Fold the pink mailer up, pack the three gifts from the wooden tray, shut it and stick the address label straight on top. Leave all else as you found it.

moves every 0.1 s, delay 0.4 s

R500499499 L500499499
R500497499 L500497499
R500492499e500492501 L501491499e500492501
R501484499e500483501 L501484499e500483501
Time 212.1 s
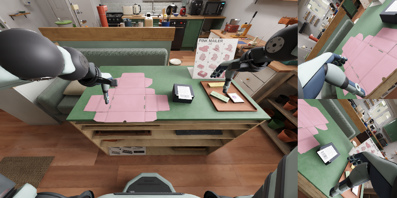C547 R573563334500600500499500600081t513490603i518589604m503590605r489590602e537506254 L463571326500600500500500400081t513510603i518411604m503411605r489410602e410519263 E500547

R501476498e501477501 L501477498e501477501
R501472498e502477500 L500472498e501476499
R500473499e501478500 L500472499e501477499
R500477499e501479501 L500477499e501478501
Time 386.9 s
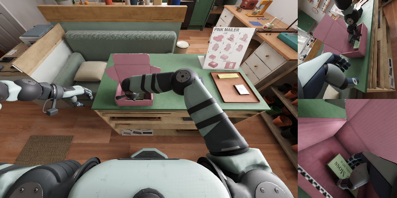C557 R478645350500600500496500600045t512510604i518567605m503567605r489566602e534563308 L425607316500600501436501423036t513485604i517436605m503436605r489436602e377569242 E500557

Rt500499500i500501500m500501500r500501500
hold
Ri500501500m500501500r500501500
Rt500500499i500501500m500501500r500501500
Rt500498500i500503500m500503500r500503500
Rt500494500i500506500m500508500r500508500
Rt500492500i500509500m500510500r500511500
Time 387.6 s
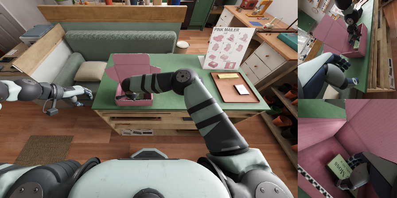C557 R478645350500600500496500600049t512507604i518569605m503568605r489567602e533563308 L425607317500600501436501423036t513485604i517436605m503436605r489436602e377569242 E500557

Rt501491500i500511500m500511500r500512500
Rt501491500m500511500r500511500
Rt501490499i500508500m500511500r500509500
Ri500506500m500509500r500509500
Ri500506499
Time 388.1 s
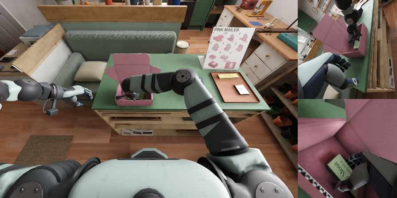C557 R478645350500600500496500600062t512501604i518576605m503576606r489576603e533563308 L425607317500600501436501423036t513485604i517436605m503436605r489436602e377569242 E500557

hold
Rt500499500
hold
hold
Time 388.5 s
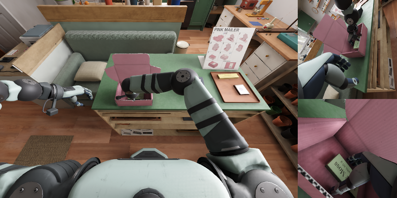C557 R478645350500600500496500600081t513491604i518587605m503589606r489589603e533563308 L425607317500600501436501423036t513485604i517436605m503436605r489436602e377569242 E500557

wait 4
R501496498
R501478497
R502458496
R506449494
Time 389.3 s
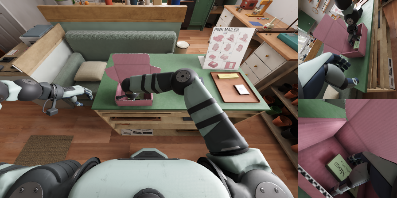C557 R478645350500600500496500600081t513489603i518589604m503590606r489590603e533563308 L425607317500600501436501423036t513485604i517436605m503436605r489436602e377569242 E500557

R512451492500498500500
R532466489500495500500e535466497
R553482486500492499500e556474500
R565492483499491500500
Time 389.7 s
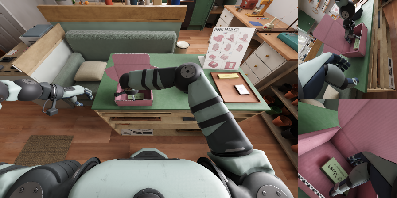C557 R478633349500600500496500600081t513490603i518589604m503590606r489590603e535557308 L425607316500600501436501423036t513485604i517436605m503436605r489436602e377569242 E500557

R566494482499490500500
R566496482499490500500
R564496482500491500500
R564498484499494500500e573507474
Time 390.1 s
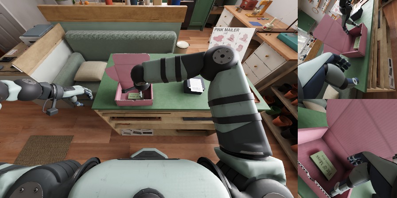C557 R494621345500600501488499599081t513490603i518589604m503590606r489590603e550544307 L425607317501600501436501423036t513485604i517436605m503436605r489436602e377569243 E500557

R565499486e568513469
R566502487499502500500e562516464
R566503488500504500500e557519458
R566503489500506500500e553523453
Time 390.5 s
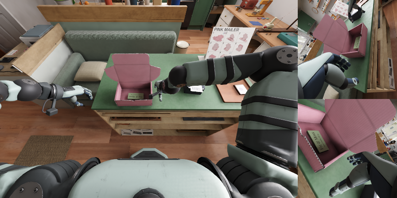C557 R520619338500600501475499597081t513490603i518589604m503590606r489590603e581541302 L424607317500600501436501423036t513485604i517436605m503436605r489436602e377569242 E500557

R566504490500506500500
R566504490500507500500
R566504490500507500500
R566504490500507500500
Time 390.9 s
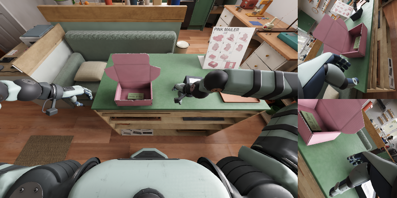C557 R547620334500600500477500597081t513490603i518589604m503590606r489590603e608547287 L424607317500600501436501423036t513485604i517436605m503436605r489436602e376569242 E500557

R566504490500506500500
R566504490500506500500
R565504491500507500500
R564504491500507499500
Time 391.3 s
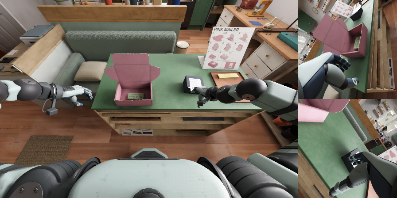C557 R574622330500600500487499599081t513490603i518589604m503590606r489590603e625559264 L424607317500600501436501423036t513485604i517436605m503436605r489436602e376569242 E500557

R565504491500506499500e499518474
R565503490500506500500e498513479
R566503490500507500500e498509484
R565503491500507499500e499505491
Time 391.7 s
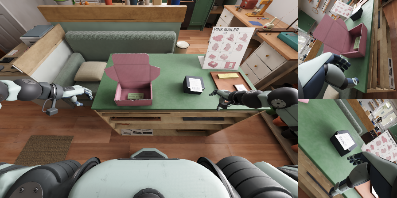C557 R602624327499600500497500600081t513490603i518589604m503590606r489590603e631574244 L424607317500600501436501423036t513485604i517436605m503436605r489436602e376569243 E500557

R565504491500507499500e500500496
R565504491500507500500
R565503491500507500500
R565503491501506499500
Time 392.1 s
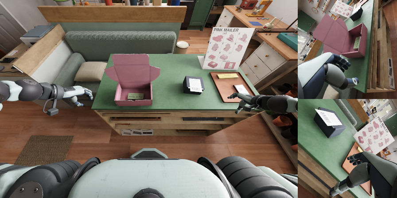C557 R630626323499600500506500600081t513490603i518589604m503590606r489590603e630581234 L424607317500600501436501423036t513485604i517436605m503436605r489436602e376569243 E500557

R561503491501506499500
R539502493500504499500
R514499497
R501498498500501499500
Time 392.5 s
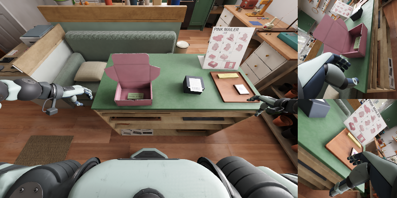C557 R657628319499600500516500599081t513490603i518589604m503590606r489590603e630579234 L424606317500600501436501423036t513485604i517436605m503436605r489436602e376569243 E500557

hold
R499499499
B500499501
B501492509
